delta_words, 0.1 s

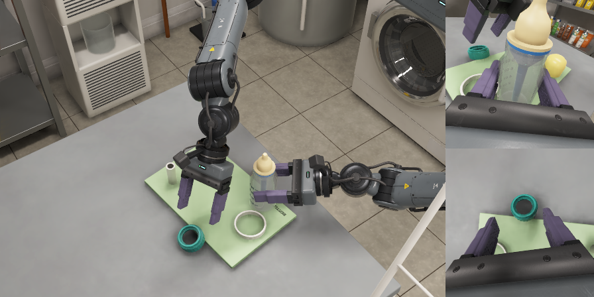R -77 1002 709, -23 86 -46, -84 7 55, 74. L 59 1009 783, -98 17 11, 11 0 99, 62. Camera 1891, -2 75 66, 100 3 0

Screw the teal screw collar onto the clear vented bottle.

R left 13 down 20 near 8 tipnear 1 cw 2 L right 0 tipaway 0 close 10
